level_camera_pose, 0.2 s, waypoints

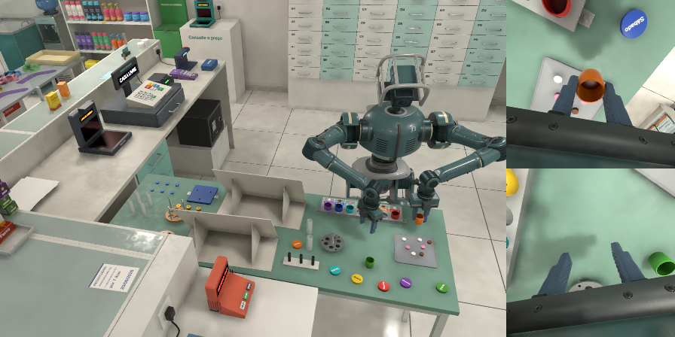R 430 1253 1228, 0 100 1, 43 1 -90, 58. L 659 1232 1250, 0 100 0, 100 0 -4, 37. Base. Camera 1335, -3 60 80, 100 6 0
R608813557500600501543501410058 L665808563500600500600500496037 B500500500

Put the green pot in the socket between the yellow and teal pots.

R604814532500600501544501410058 L650810576500600500597500524031
